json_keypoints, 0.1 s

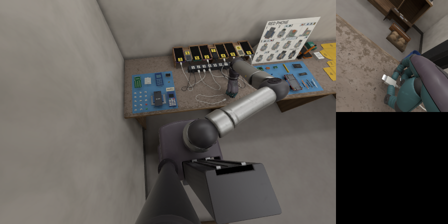R 384 -393 14, 0 0 -100, -100 -1 0, 4, tips 18 33 106, 18 60 107, 6 45 63, -10 42 56, -22 42 51. Base. Camera -3 143 793, 36 -5 -93, -13 -99 0
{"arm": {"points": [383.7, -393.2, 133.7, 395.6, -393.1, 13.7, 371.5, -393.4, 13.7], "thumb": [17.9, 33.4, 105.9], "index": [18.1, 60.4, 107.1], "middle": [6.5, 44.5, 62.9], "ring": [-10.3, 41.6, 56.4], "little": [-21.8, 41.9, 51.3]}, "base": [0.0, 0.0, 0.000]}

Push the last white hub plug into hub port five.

{"arm": {"points": [406.9, -394.9, 168.5, 416.3, -392.0, 48.5, 397.1, -397.8, 48.5], "thumb": [18.8, 44.2, 100.4], "index": [20.2, 49.6, 101.4], "middle": [6.5, 44.5, 62.8], "ring": [-10.2, 43.4, 55.5], "little": [-21.2, 41.1, 52.0]}, "base": [0.0, -0.2, 0.000]}
